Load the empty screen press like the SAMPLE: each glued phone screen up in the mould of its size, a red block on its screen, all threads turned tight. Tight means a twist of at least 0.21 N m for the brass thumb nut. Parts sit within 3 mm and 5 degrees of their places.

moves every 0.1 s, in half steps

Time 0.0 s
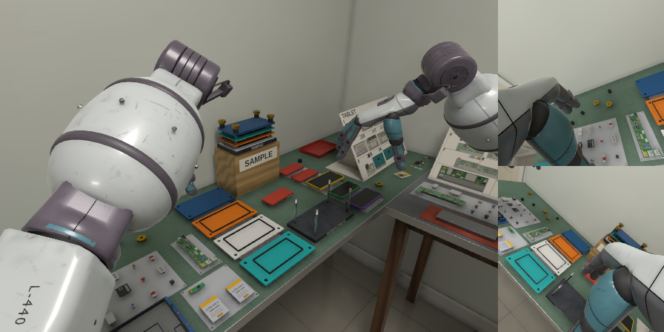C526 R572578421500600500416499554119t521486652i530630654m506630655e683597410 L451575389500600500584500446119t521513652i530370654m506370654e456560268

hold
R500496500 L500496500
R502486499e496492502 L502484499e504474494
R502470499e495480503 L502468499e506452490
R502458499e496466502 L501452497e508438489
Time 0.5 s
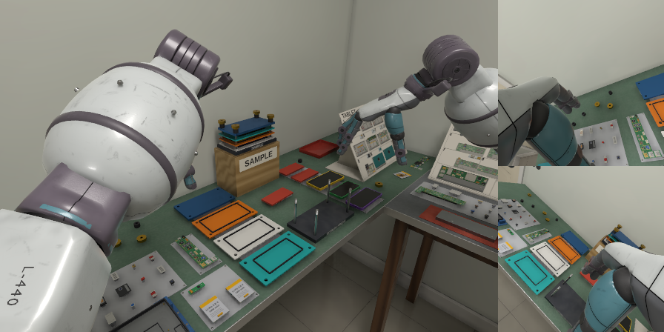C526 R573573421499600500416499554119t521486652i530630654m506630655e682595410 L452570389500600500584500446119t521513652i530370654m506370654e457555267

R501450497501500502500e498456501 L501448497e509436491
R499442498e496448502 L500442500501500502500e512432492
R500440500e497444504 L500440500e512432494
R500454500e498456501 L500454500e509448495
R500460500e500460500 L500458500e507452496
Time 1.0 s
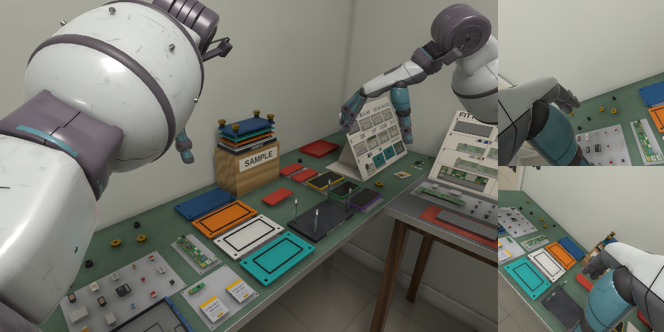C526 R573560420499600501416499554119t521486652i530630654m506630655e681582410 L452556389499600500584500446119t521513652i530370654m506370654e460538265

R498456501e500456500 L501456502e509448495
R500456500e500454500 L500454500e509448495
R502458499e502458499 L502458499e509452495
R500462500e502462499 L502460499e509454495
R500468500e502466499 L500466500e507462496
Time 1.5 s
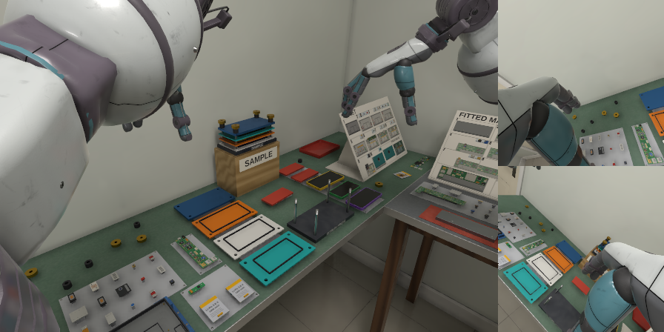C526 R573550420499600501416499554119t521486652i530630654m506630655e682571410 L452545389499600500584501446119t521513652i530370654m506370654e462525264

R500466500e502466499 L498468501e507462496
R498466501e502466499 L498468501e507460496
R498464501e502460499 L500464500e509454495
R500466500e503462496 L500468500e509454495
R500478500e503470496 L500480500499500498500e506458495
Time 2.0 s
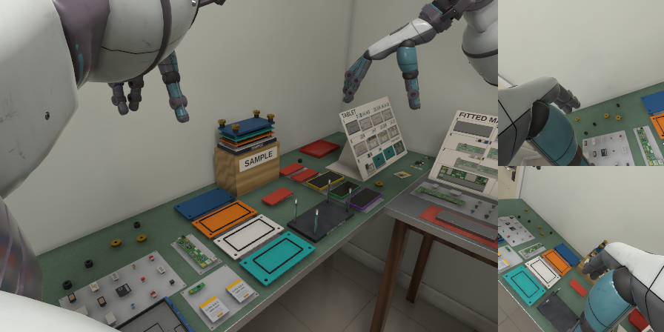C526 R573540420499600501416499554119t521486652i530630654m506630655e682561410 L452536389499600500584500446119t521513652i530370654m506370654e464514263

R496492502499500498500e499486498 L496496502e506476495
L496508502
hold
hold
hold
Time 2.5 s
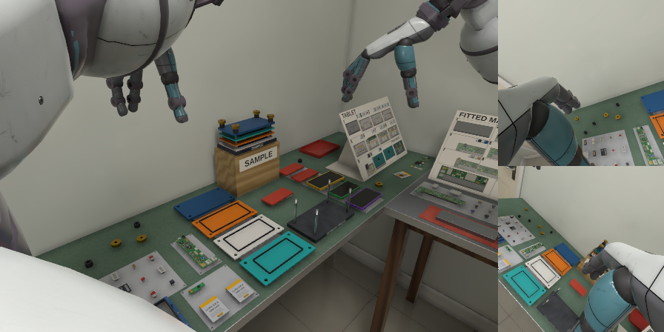C526 R572540421500600500416500554119t521486652i530630654m506630655e682559410 L451537389500600499584499447119t521513652i530370654m506370654e465511263

hold
B505498494
R500500500 B516492479
B529484461
L497508517 B540478446
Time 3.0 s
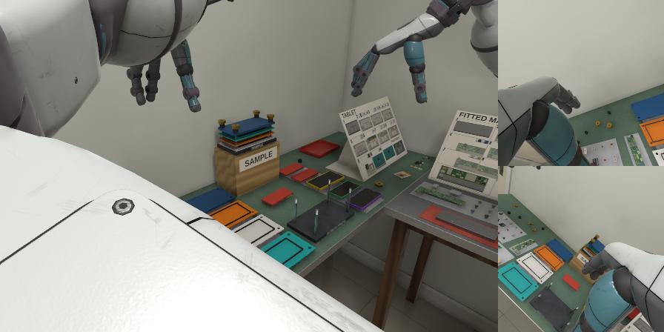C526 R581538429500600501420499560119t521486652i530630654m506630655e687559411 L458535407500600501580500440119t521514652i530370654m506370654e462511277

B547474437
B548473434
B544475440
B535480451
B523487468
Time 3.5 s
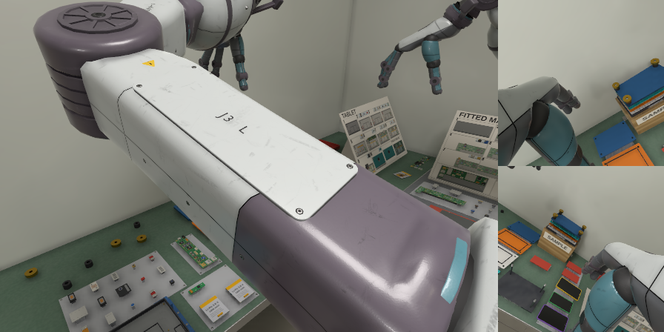C526 R609540458499600500435500576119t521486652i530630654m506630655e709560415 L484537462500600499566499425119t521514652i530370654m506370654e460511333

B510495486
hold
hold
hold
hold
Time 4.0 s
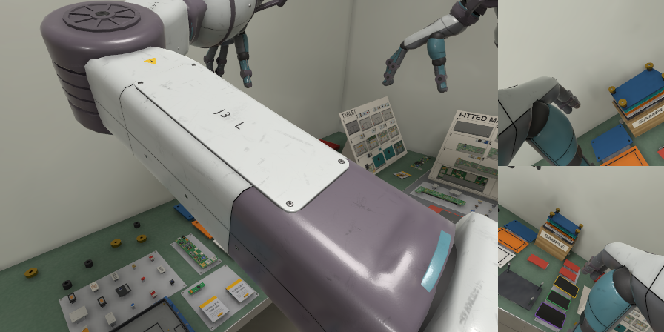C526 R610539456500600501435499576119t521486652i530630654m506630655e711559414 L484536462500600500565500424119t521514652i530370654m506370654e461511338

hold
hold
hold
hold
hold
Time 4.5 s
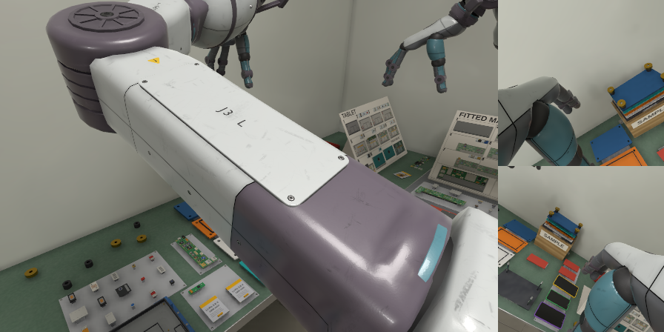C526 R610539457500600500435500576119t521486652i530630654m506630655e711559415 L485536463500600499565500424119t521514652i530370654m506370654e461511338

hold
hold
Li501500500
Li502500500m502500500
Li503500500m503500500
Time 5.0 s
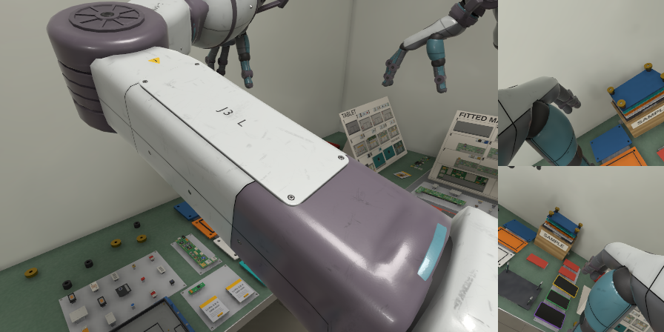C526 R610540457500600500435500576119t521486652i530630654m506630655e711559415 L485537463500600499565500424119t521514652i531371654m507370654e461511338

hold
hold
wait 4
Ri501500500
Ri502500500m502500500
Ri503500500m503500500
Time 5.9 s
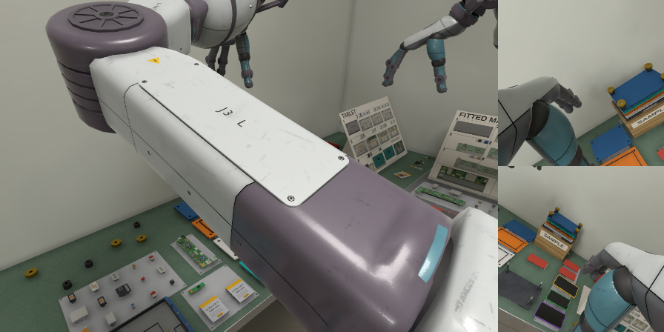C526 R610540457500600500435500576119t521486652i531629654m507630655e711559415 L485536463500600499565500424119t521514652i533371654m509370654e461511338

hold
hold
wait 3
R500510504t500503501i501494501m500497500 L502510495t500497501i501506501m500503500
R498522510t500506501i501490501m500493500 L504524489t500494501i501510501m500507500
R497542517t500509501i500489500m500490500 L505546484t500491501i500506500m500510500
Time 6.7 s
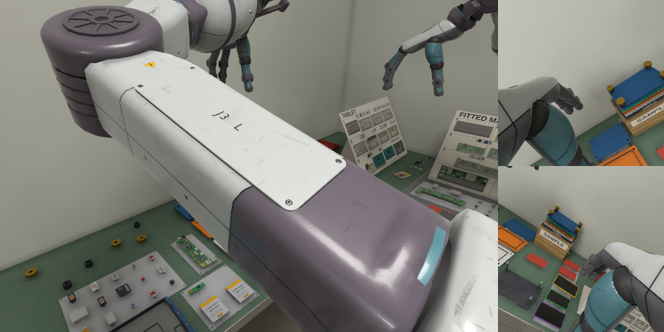C526 R610542458500600500435500576115t522489653i534623655m509627654e711561415 L486539462500600500565500424115t522511653i534377655m509373654e460512338

R496558522t500510501i500490500m500489500 L506568481i500504500m500505500
R496580527t500510500i500490500m500490500 L508590476t500495500i500504500m500505500
R495594530t500511500i500490500m500490500 L507602474t500499500i500502500m500501500
R495602530t500510500i500490500m500490500 L509608473t500493501i500504500m500505500
R496602531t500510500i500490500m500489500 L509608473t500498500i500501500m500502500
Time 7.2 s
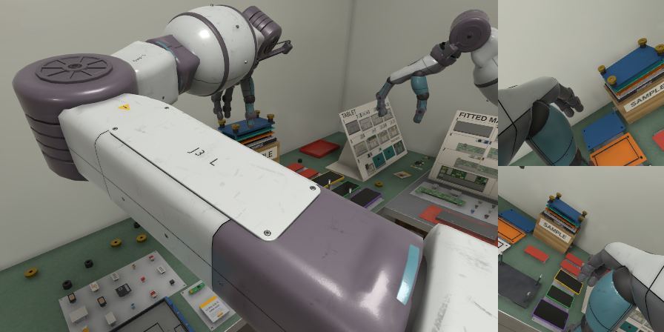C526 R608566466500600500435500576078t522508654i534604655m509608654e709580412 L488565455499600500565500424097t522500654i534384655m509382654e452523333

R497602530t500510500i500495500m500489500 L511606472t500495500i500502500m500502500
R497600530500498500500t500510500i500495500m500495500 L511608472t500501499i500499500
R496600531t500502500m501495500 L511606472
R494600532t500502500i500497500 L510608470
R495602534502500499500t500500499i500499500m500499500 L509608469
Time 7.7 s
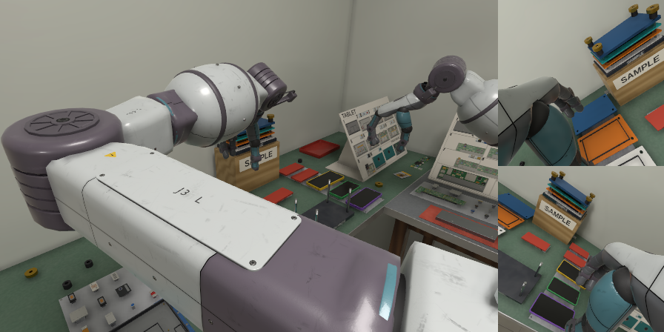C526 R608590474500600499435500576062t522516654i534598655m509598655e707597405 L490590448499600500565500424097t522500653i534383655m509383654e446537329

R495602534t500507499i500496499m500497499 L510608470
R495600534t500501500i500499500m500499500 L510606470500498500500
R495600534t500503500i500498500m500498500 L510608470
R496600531t500499500i500502500m500501500 L510608470
R495598530 L509606473
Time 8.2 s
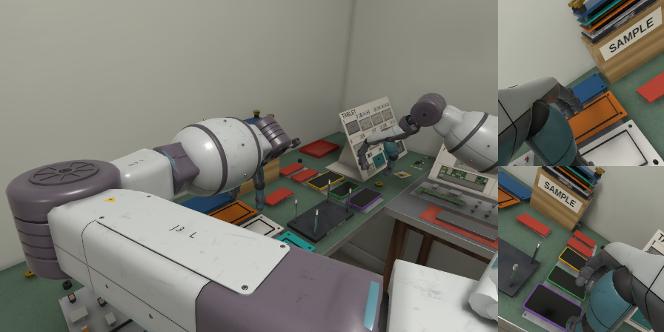C526 R606619484500600499435501576057t522520653i534596654m509597654e705608399 L493622439499600500565500424097t522501653i534383655m509383654e443551325

R495588525 L509594478
R497572520 L507580483501500497500
R499550512 L503556487
R501532506 L501536493
R499512503 L501514497
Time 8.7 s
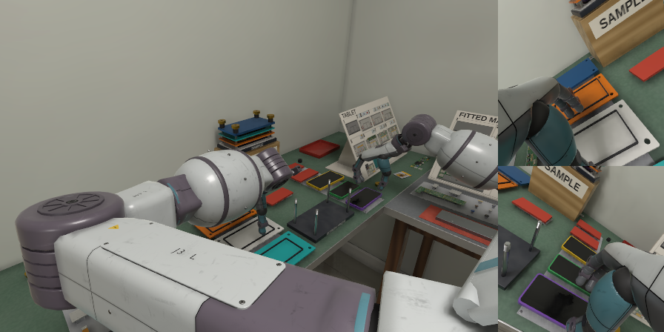C526 R605634488500600500435500576058t522519653i534597654m509598654e704613395 L494638436500600500565500424097t522501653i534383655m509383654e443561324

hold
R500500500
hold
R500500500 L500502500
L500506500
L501514502
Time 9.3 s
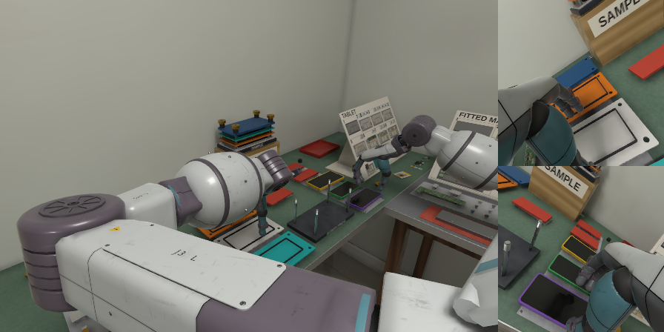C526 R605634488500600500435500576058t522519653i534597654m509598654e704614395 L495639436500600500565500424097t522501653i534383655m509383654e443562324

L501526502
L501532502
L500530500
L501524502501500502500
L500518500
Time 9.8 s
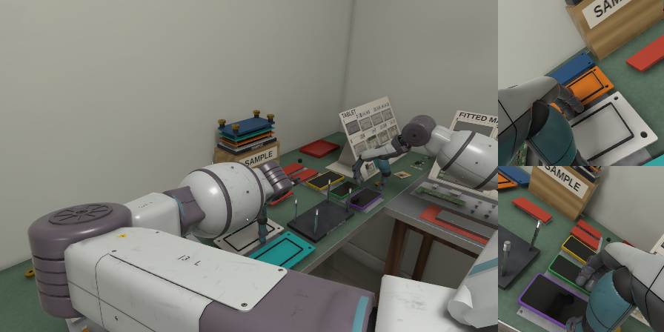C526 R605634488500600500435500576058t522519653i534597654m509598654e704614395 L495646436500600500565500424097t522501653i534383655m509383654e444566324

L500514500
L500508500
hold
Lt500500501m501500500
hold
hold
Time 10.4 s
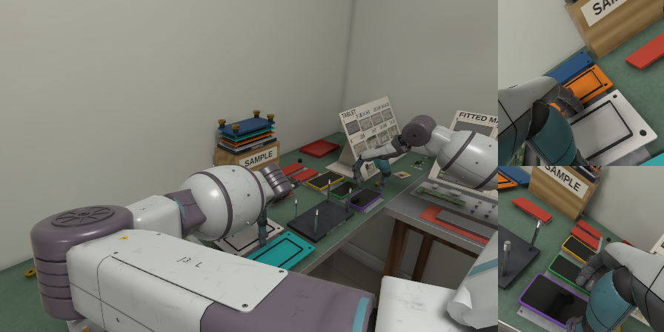C526 R605634488500600500435500576058t522519653i534597654m509598654e704614395 L495647436500600500565500424098t522501653i534383655m509383654e444567324

L500504500t500504500i500496500m500496500
L500508500t500509499i500492500m500491500
L500510500t500509499i500491500m500491500
L500508500t500507499i500496500m500495500
L500508500t500504499m500499500
